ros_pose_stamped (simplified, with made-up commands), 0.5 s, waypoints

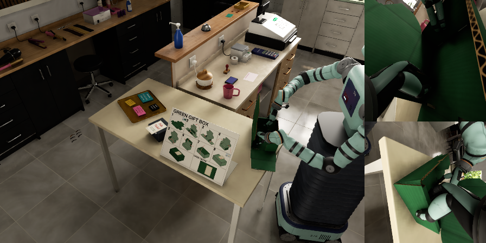R 446 -110 908, 48 -18 -86, 9 98 -15, 19, tips 12 23 104, 17 54 104, 4 54 104. L 502 48 878, 26 -7 -96, -63 74 -23, 0, tips 11 -34 102, 18 -44 105, 4 -43 104. Base. Camera 728 1325 2113, 14 -74 -65, -99 -16 -2
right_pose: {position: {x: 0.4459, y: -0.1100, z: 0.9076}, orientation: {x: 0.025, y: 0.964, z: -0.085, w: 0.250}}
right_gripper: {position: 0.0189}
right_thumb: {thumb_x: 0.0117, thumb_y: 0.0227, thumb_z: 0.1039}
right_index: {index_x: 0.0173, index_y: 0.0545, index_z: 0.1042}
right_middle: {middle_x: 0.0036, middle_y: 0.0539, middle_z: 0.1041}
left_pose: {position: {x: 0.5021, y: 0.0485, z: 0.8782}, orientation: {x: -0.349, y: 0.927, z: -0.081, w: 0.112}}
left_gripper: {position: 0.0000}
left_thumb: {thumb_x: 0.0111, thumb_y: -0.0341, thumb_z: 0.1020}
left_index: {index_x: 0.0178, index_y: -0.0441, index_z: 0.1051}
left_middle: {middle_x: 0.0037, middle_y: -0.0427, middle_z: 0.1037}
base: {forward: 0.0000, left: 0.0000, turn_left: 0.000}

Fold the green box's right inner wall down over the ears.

right_pose: {position: {x: 0.4498, y: -0.1068, z: 0.8964}, orientation: {x: 0.028, y: 0.976, z: -0.061, w: 0.205}}
right_gripper: {position: 0.0064}
right_thumb: {thumb_x: 0.0138, thumb_y: 0.0297, thumb_z: 0.1019}
right_index: {index_x: 0.0173, index_y: 0.0555, index_z: 0.1042}
right_middle: {middle_x: 0.0036, middle_y: 0.0549, middle_z: 0.1041}
left_pose: {position: {x: 0.5043, y: 0.0475, z: 0.8648}, orientation: {x: -0.350, y: 0.928, z: -0.074, w: 0.102}}
left_thumb: {thumb_x: 0.0161, thumb_y: -0.0539, thumb_z: 0.0931}
left_index: {index_x: 0.0166, index_y: -0.0276, index_z: 0.0965}
left_middle: {middle_x: 0.0039, middle_y: -0.0376, middle_z: 0.1009}
base: {forward: 0.0001, left: 0.0001, turn_left: 0.000}
